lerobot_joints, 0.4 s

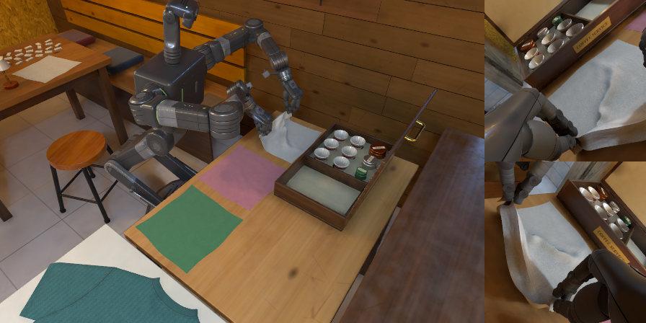R joints 106 7 -100 117 -124 89 -72, 406 71 39, 0 1 -100, 100 9 0, 0, tips 15 35 125, 24 48 125, 7 50 126, -10 42 56, -22 42 51. L joints 116 68 -109 121 77 -50 35, 476 229 69, -3 -7 -100, -91 42 0, 0, tips 14 -39 125, 23 -48 125, 6 -49 126, -10 -43 56, -22 -42 51. Torso joints 187. Base. Camera 780 -1019 899, -30 68 -67, 92 38 -2
{"right_j1.pos": 105.9, "right_j2.pos": 6.9, "right_j3.pos": -100.2, "right_j4.pos": 116.9, "right_j5.pos": -124.2, "right_j6.pos": 88.9, "right_j7.pos": -71.7, "right_grip.pos": 0, "right_thumb_x.pos": 14.7, "right_thumb_y.pos": 35.0, "right_thumb_z.pos": 125.2, "right_index_x.pos": 23.7, "right_index_y.pos": 48.0, "right_index_z.pos": 125.0, "right_middle_x.pos": 7.0, "right_middle_y.pos": 49.6, "right_middle_z.pos": 126.3, "right_ring_x.pos": -10.3, "right_ring_y.pos": 42.0, "right_ring_z.pos": 56.1, "right_little_x.pos": -21.9, "right_little_y.pos": 41.6, "right_little_z.pos": 51.2, "left_j1.pos": 116.3, "left_j2.pos": 68.4, "left_j3.pos": -109.1, "left_j4.pos": 121.0, "left_j5.pos": 77.5, "left_j6.pos": -50.0, "left_j7.pos": 35.0, "left_grip.pos": 0, "left_thumb_x.pos": 14.0, "left_thumb_y.pos": -38.6, "left_thumb_z.pos": 125.2, "left_index_x.pos": 23.3, "left_index_y.pos": -48.0, "left_index_z.pos": 125.0, "left_middle_x.pos": 6.3, "left_middle_y.pos": -48.8, "left_middle_z.pos": 125.8, "left_ring_x.pos": -10.1, "left_ring_y.pos": -43.2, "left_ring_z.pos": 55.8, "left_little_x.pos": -22.0, "left_little_y.pos": -42.2, "left_little_z.pos": 50.6, "t1.pos": 186.7, "forward.pos": 0.0, "left.pos": 0.0, "turn_left.pos": 0.0}

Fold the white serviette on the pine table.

{"right_j1.pos": 107.5, "right_j2.pos": 10.2, "right_j3.pos": -97.8, "right_j4.pos": 117.4, "right_j5.pos": -121.5, "right_j6.pos": 90.4, "right_j7.pos": -70.4, "right_grip.pos": 0, "right_thumb_x.pos": 18.7, "right_thumb_y.pos": 67.0, "right_thumb_z.pos": 111.0, "right_index_x.pos": 18.9, "right_index_y.pos": 33.5, "right_index_z.pos": 118.5, "right_middle_x.pos": 4.2, "right_middle_y.pos": 34.1, "right_middle_z.pos": 116.9, "right_ring_x.pos": -10.6, "right_ring_y.pos": 42.2, "right_ring_z.pos": 55.9, "right_little_x.pos": -21.3, "right_little_y.pos": 40.9, "right_little_z.pos": 51.4, "left_j1.pos": 116.2, "left_j2.pos": 68.4, "left_j3.pos": -109.1, "left_j4.pos": 121.0, "left_j5.pos": 77.5, "left_j6.pos": -49.9, "left_j7.pos": 35.0, "left_grip.pos": 0, "left_thumb_x.pos": 18.5, "left_thumb_y.pos": -70.6, "left_thumb_z.pos": 110.9, "left_index_x.pos": 18.9, "left_index_y.pos": -33.6, "left_index_z.pos": 118.5, "left_middle_x.pos": 4.4, "left_middle_y.pos": -34.1, "left_middle_z.pos": 117.2, "left_ring_x.pos": -10.2, "left_ring_y.pos": -43.5, "left_ring_z.pos": 55.7, "left_little_x.pos": -21.6, "left_little_y.pos": -42.2, "left_little_z.pos": 50.6, "t1.pos": 186.7, "forward.pos": 0.2, "left.pos": -0.2, "turn_left.pos": 0.0}
